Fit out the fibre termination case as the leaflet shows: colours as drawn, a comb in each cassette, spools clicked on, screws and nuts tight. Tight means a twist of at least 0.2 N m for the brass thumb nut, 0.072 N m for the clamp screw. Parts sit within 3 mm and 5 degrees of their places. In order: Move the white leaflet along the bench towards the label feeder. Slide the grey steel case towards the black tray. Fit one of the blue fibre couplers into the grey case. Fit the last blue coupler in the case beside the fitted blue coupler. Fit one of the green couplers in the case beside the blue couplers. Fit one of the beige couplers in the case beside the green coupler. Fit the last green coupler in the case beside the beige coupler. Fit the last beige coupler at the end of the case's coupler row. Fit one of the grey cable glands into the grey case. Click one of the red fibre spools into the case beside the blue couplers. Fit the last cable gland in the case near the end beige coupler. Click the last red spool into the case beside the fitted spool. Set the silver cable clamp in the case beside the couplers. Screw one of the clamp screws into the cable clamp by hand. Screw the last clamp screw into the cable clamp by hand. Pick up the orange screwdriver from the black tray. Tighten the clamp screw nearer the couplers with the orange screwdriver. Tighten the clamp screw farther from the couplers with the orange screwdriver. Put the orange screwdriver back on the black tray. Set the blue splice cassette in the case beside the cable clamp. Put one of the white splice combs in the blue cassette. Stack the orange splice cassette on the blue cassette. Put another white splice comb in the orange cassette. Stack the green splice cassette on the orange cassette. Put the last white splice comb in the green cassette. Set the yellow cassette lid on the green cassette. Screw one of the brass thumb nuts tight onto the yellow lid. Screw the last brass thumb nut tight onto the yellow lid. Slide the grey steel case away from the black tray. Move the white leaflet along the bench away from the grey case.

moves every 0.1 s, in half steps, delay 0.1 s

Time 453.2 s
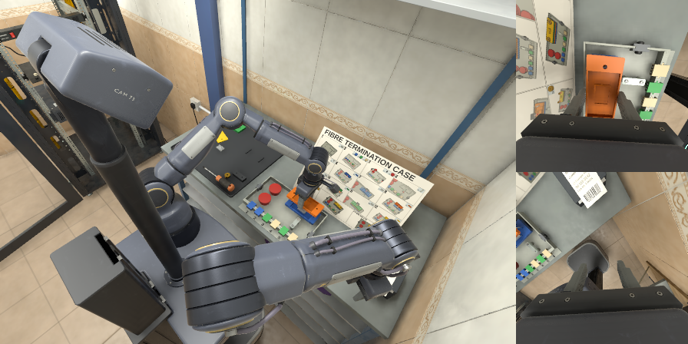C549 R561662302500600501528501404056e490580277 L551703392501600498432499426057e481618417

L497504500496500499500
L497506500
L497506500
L497508500
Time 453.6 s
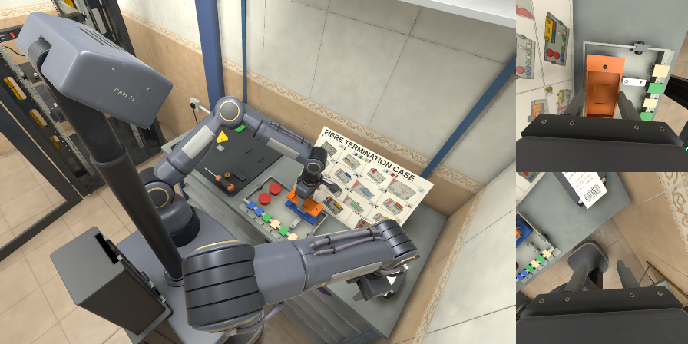C549 R561662302500600501528501404056e490580277 L551704392501600496432498426057e480619418

L497510500
L497510500
L497508500
L497508500
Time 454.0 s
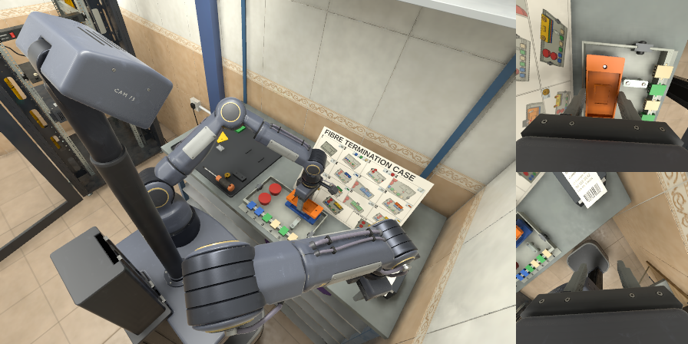C549 R561662302500600501528501404056e490580277 L551707392501600496432498426057e481620418

L497508500
L499508501
L499510501
L497510500
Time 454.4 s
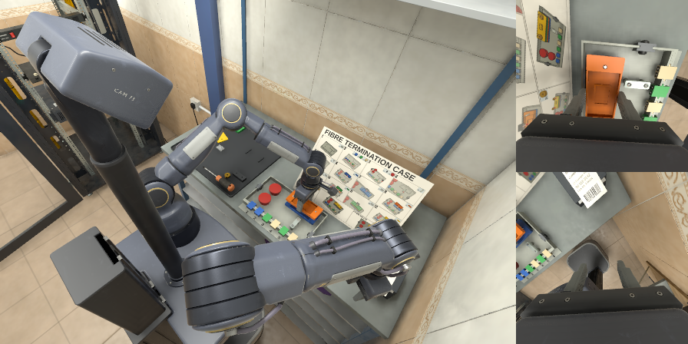C549 R561662302500600501528501404056e490580277 L551709392501600497432498426057e482621418

L497508500
L497508500
L497508500
L497510500
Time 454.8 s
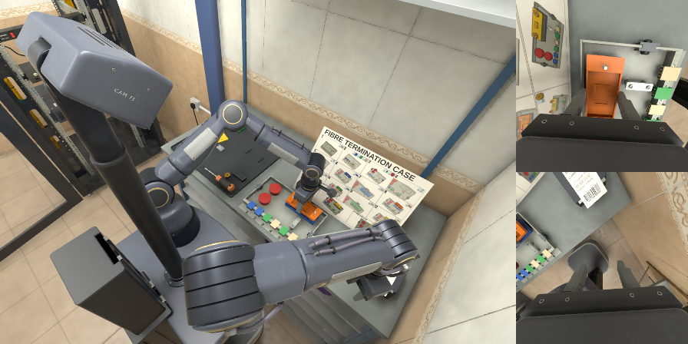C549 R561662302500600501528501404056e490580277 L551711392501600497432498426057e482622418

L497508500
L497508500
L497510500
hold
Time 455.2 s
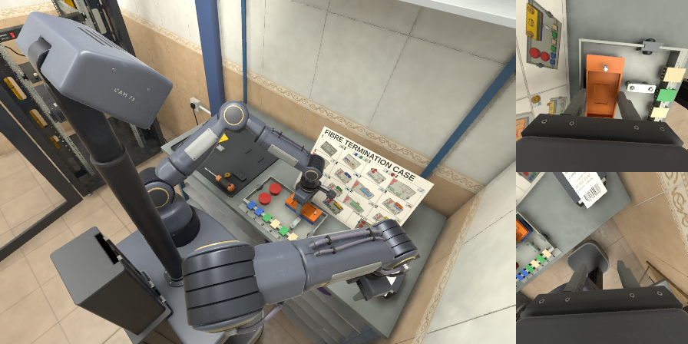C549 R561662302500600501528501404056e490580277 L551714392501600496432498426057e483623418

L497502500
hold
hold
L497502500499502499510
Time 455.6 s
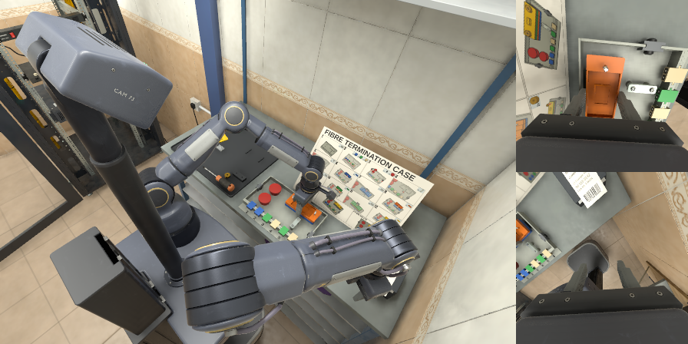C549 R561662302500600501528501404056e490580277 L551714392501600497432499426057e483623418

L497502500499502499509
hold
hold
hold
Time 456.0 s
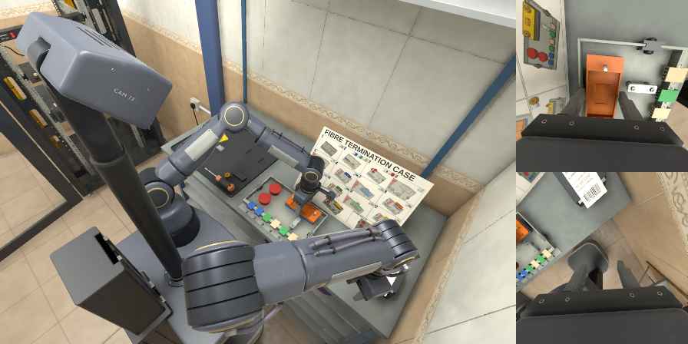C549 R561662302500600501528501404056e490580277 L551714391501600497432498427067e483624418

hold
hold
hold
L499476501
L494450506500498500482
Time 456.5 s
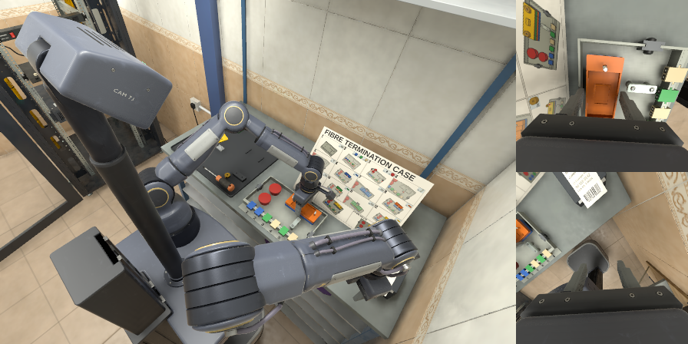C549 R561662302500600501528501404056e490580277 L551714392501600497432499427066e483623418

L474438522500490500500
L451444542500478500500e447460529
L434468561500470500500
L426490570499464501500
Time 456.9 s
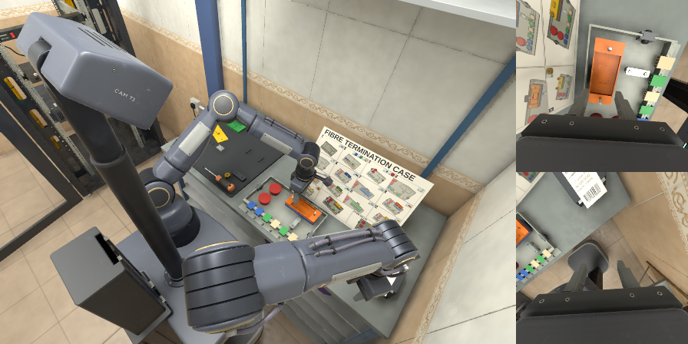C549 R561662302500600501528501404056e490580277 L546703397502600497438499421048e475616421

L421498574500462503500
L421498577501462501500
L421498577500462500500
L421500574499462501500
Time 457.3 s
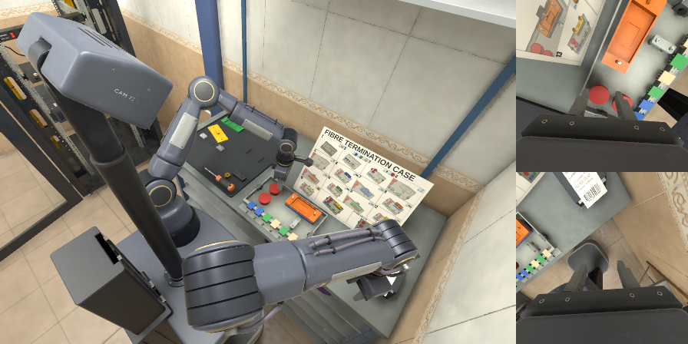C549 R561662302500600501528501404056e490580277 L527702415502600498465499406048e460608428

L421500574500464503500e432482519
L421500574501464501500e433484515
L421500574501462501500
L420498575501460501500
